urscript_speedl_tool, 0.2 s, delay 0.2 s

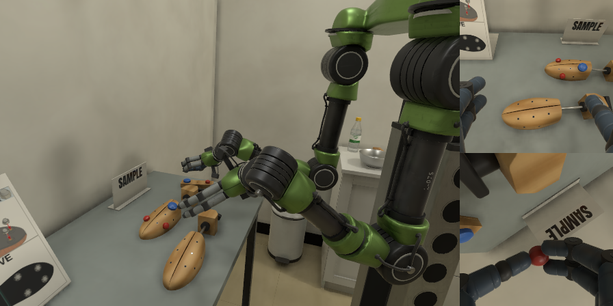R -155 429 1055, -88 47 8, -33 -49 -81, 10, tips 0 -14 128, 12 14 130, -12 14 130. L -51 321 619, -74 57 35, 43 0 90, 116, tips 0 67 145, 12 -67 147, -12 -66 146. Base. Camera 543, 2 32 95, 100 -5 0

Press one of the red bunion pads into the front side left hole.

speedl(in_tool([0.011, 0.060, -0.003, -0.22, -0.39, 0.58]), a=5) # right
rq_move(255) # right
set_thumb([0.000, 0.000, 0.000]) # right
set_index([0.000, 0.000, 0.000]) # right
set_middle([0.000, 0.000, 0.000]) # right
speedl(in_tool([0.000, 0.000, 0.000, 0.00, 0.00, 0.00]), a=5) # left
rq_move(19) # left
set_thumb([0.000, 0.000, 0.000]) # left
set_index([0.000, 0.000, 0.000]) # left
set_middle([0.000, 0.000, 0.000]) # left
set_base([0.000, 0.000, 0.00])
